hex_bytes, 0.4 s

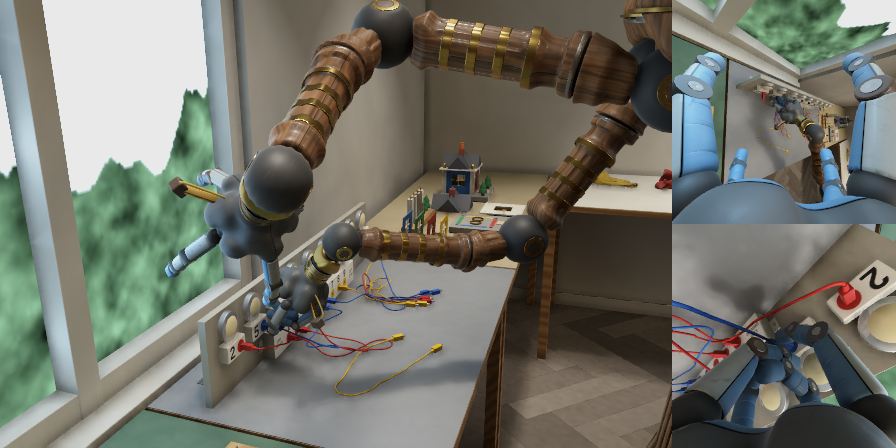R -164 634 1316, -58 78 24, -72 -63 29, 0, tips 0 19 151, 9 -13 171, 0 -24 110, -10 -14 171. L -167 307 955, -33 51 79, -47 -82 33, 195, tips 0 110 179, 110 0 179, 0 -110 179, -110 0 179. Base. Camera 747, -1 29 96, 100 3 0

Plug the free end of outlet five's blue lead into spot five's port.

7E881B80F800800800FFF800800800800800800800800800800800800804800804800800800000800800800800800800800800800800800800800800800
